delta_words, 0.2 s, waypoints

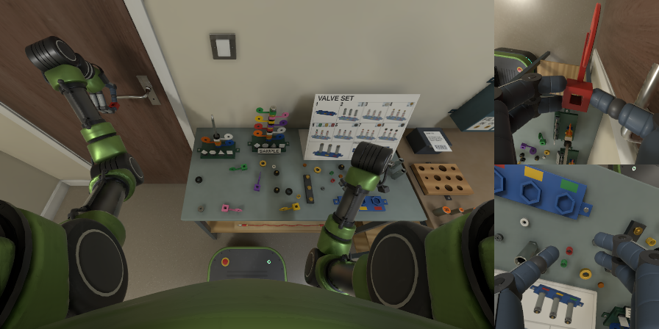R 390 636 284, 0 100 0, -92 0 -38, 38, tips 0 -28 145, 12 27 147, -12 27 147. L -505 509 543, 1 100 -6, -4 6 100, 21, tips 0 20 129, 12 -17 130, -12 -19 130. Base. Head 0 60. Camera 1551, 0 87 50, 100 0 0

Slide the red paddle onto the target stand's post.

R right 0 tipaway 0 close 1t500500500i500500500m500500500 L left 3 up 2 away 1 ccw 1 close 15t500491496i500507496m500507497 B500500500
